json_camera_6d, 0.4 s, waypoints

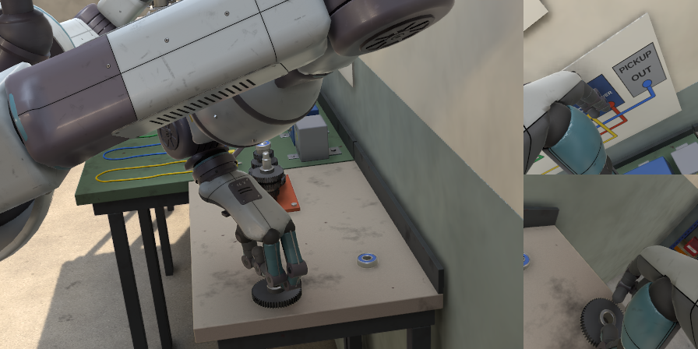R 17 154 1017, 16 92 36, 53 23 -82, 20, tips 24 30 133, 25 86 135, 9 54 93. L 58 -382 1466, 9 92 39, -98 15 -12, 119, tips 21 13 152, 30 -130 154, 6 -130 154. Camera 563, -9 -92 -39
{"right": {"position": [0.017, 0.154, 1.017], "rotation": [0.831, -0.325, 0.451, 0.532, 0.229, -0.815], "gripper": 0.020, "thumb": [0.024, 0.030, 0.133], "index": [0.025, 0.086, 0.135], "middle": [0.009, 0.054, 0.093]}, "left": {"position": [0.058, -0.382, 1.466], "rotation": [0.163, 0.373, -0.913, -0.982, 0.148, -0.115], "gripper": 0.119, "thumb": [0.021, 0.013, 0.152], "index": [0.030, -0.130, 0.154], "middle": [0.006, -0.130, 0.154]}}

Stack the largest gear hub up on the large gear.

{"right": {"position": [0.020, 0.166, 1.022], "rotation": [0.831, -0.324, 0.452, 0.533, 0.229, -0.815], "gripper": 0.017, "thumb": [0.024, 0.033, 0.133], "index": [0.025, 0.082, 0.135], "middle": [0.009, 0.054, 0.094]}, "left": {"position": [0.058, -0.382, 1.466], "rotation": [0.163, 0.373, -0.913, -0.982, 0.147, -0.115], "gripper": 0.119, "thumb": [0.021, 0.013, 0.152], "index": [0.030, -0.130, 0.154], "middle": [0.006, -0.130, 0.154]}}
